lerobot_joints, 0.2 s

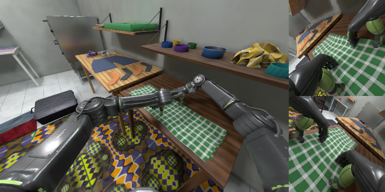R joints 74 34 -65 54 98 -69 -42, 628 -217 774, -7 6 -100, 58 82 1, 59, tips 15 10 124, 21 84 125, 4 84 125, -13 85 122, -28 87 110. L joints 81 -1 -87 76 44 -88 94, 549 -93 773, 1 -8 -100, -97 -26 2, 60, tips 15 -9 124, 21 -84 125, 4 -85 126, -13 -85 122, -28 -87 109. Torso joints 258. Base. Head 0 38. Camera 110 -2 1240, 79 0 -62, 0 -100 0
{"right_j1.pos": 74.1, "right_j2.pos": 34.3, "right_j3.pos": -64.7, "right_j4.pos": 53.8, "right_j5.pos": 98.0, "right_j6.pos": -68.8, "right_j7.pos": -41.5, "right_grip.pos": 62, "right_thumb_x.pos": 14.8, "right_thumb_y.pos": 9.7, "right_thumb_z.pos": 124.4, "right_index_x.pos": 20.8, "right_index_y.pos": 83.7, "right_index_z.pos": 125.3, "right_middle_x.pos": 3.8, "right_middle_y.pos": 83.9, "right_middle_z.pos": 125.2, "right_ring_x.pos": -12.7, "right_ring_y.pos": 85.2, "right_ring_z.pos": 121.9, "right_little_x.pos": -27.5, "right_little_y.pos": 87.1, "right_little_z.pos": 109.6, "left_j1.pos": 81.4, "left_j2.pos": -1.2, "left_j3.pos": -87.3, "left_j4.pos": 75.6, "left_j5.pos": 44.5, "left_j6.pos": -87.6, "left_j7.pos": 93.9, "left_grip.pos": 63, "left_thumb_x.pos": 15.1, "left_thumb_y.pos": -9.1, "left_thumb_z.pos": 124.0, "left_index_x.pos": 21.2, "left_index_y.pos": -84.1, "left_index_z.pos": 125.3, "left_middle_x.pos": 3.9, "left_middle_y.pos": -84.6, "left_middle_z.pos": 125.5, "left_ring_x.pos": -12.8, "left_ring_y.pos": -84.6, "left_ring_z.pos": 121.8, "left_little_x.pos": -27.5, "left_little_y.pos": -87.4, "left_little_z.pos": 109.4, "t1.pos": 258.4, "forward.pos": 0.0, "left.pos": 0.0, "turn_left.pos": 0.0, "pan.pos": 0.1, "tilt.pos": 38.1}

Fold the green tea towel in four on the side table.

{"right_j1.pos": 74.3, "right_j2.pos": 33.7, "right_j3.pos": -65.3, "right_j4.pos": 53.1, "right_j5.pos": 97.4, "right_j6.pos": -69.2, "right_j7.pos": -41.3, "right_grip.pos": 62, "right_thumb_x.pos": 14.8, "right_thumb_y.pos": 9.5, "right_thumb_z.pos": 124.3, "right_index_x.pos": 20.7, "right_index_y.pos": 83.9, "right_index_z.pos": 125.2, "right_middle_x.pos": 3.9, "right_middle_y.pos": 84.1, "right_middle_z.pos": 125.2, "right_ring_x.pos": -12.6, "right_ring_y.pos": 85.4, "right_ring_z.pos": 122.0, "right_little_x.pos": -27.4, "right_little_y.pos": 87.1, "right_little_z.pos": 109.7, "left_j1.pos": 81.0, "left_j2.pos": -1.3, "left_j3.pos": -87.5, "left_j4.pos": 75.5, "left_j5.pos": 44.1, "left_j6.pos": -87.3, "left_j7.pos": 94.1, "left_grip.pos": 63, "left_thumb_x.pos": 15.1, "left_thumb_y.pos": -8.9, "left_thumb_z.pos": 124.0, "left_index_x.pos": 21.2, "left_index_y.pos": -84.3, "left_index_z.pos": 125.3, "left_middle_x.pos": 3.9, "left_middle_y.pos": -84.8, "left_middle_z.pos": 125.5, "left_ring_x.pos": -12.7, "left_ring_y.pos": -85.3, "left_ring_z.pos": 121.8, "left_little_x.pos": -27.6, "left_little_y.pos": -87.3, "left_little_z.pos": 109.4, "t1.pos": 258.4, "forward.pos": 0.0, "left.pos": 0.0, "turn_left.pos": 0.0, "pan.pos": 0.1, "tilt.pos": 37.9}
